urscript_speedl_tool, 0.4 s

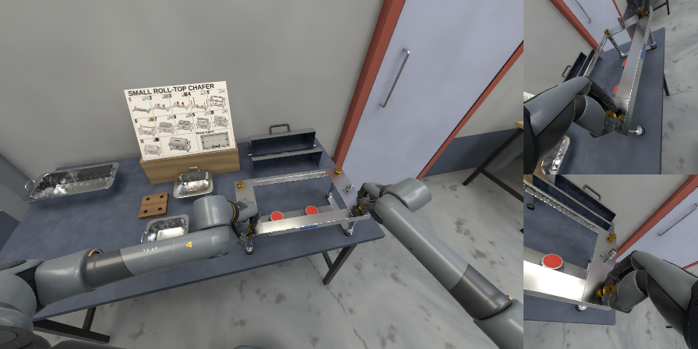R 354 588 425, -1 100 1, 11 -1 99, 16, tips 15 29 123, 25 61 124, 6 62 124, -14 42 57. L -42 587 343, -1 100 1, -59 0 -80, 13, tips 18 -32 123, 24 -58 123, 6 -65 125, -13 -40 64. Base. Camera 776, 0 71 70, 100 0 0

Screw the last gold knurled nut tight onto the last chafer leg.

speedl(in_tool([0.000, 0.000, 0.000, 0.00, 0.00, 0.00]), a=5) # right
rq_move(254) # right
set_thumb([0.000, 0.000, 0.000]) # right
set_index([0.000, 0.000, 0.000]) # right
set_middle([0.000, 0.000, 0.000]) # right
set_ring([0.000, 0.000, 0.000]) # right
speedl(in_tool([-0.002, 0.001, -0.002, 0.02, 0.01, 0.43]), a=5) # left
rq_move(255) # left
set_thumb([0.000, 0.000, 0.000]) # left
set_index([0.000, 0.000, 0.000]) # left
set_middle([0.000, 0.003, -0.001]) # left
set_ring([0.000, 0.000, -0.011]) # left
set_base([0.000, 0.000, 0.000])
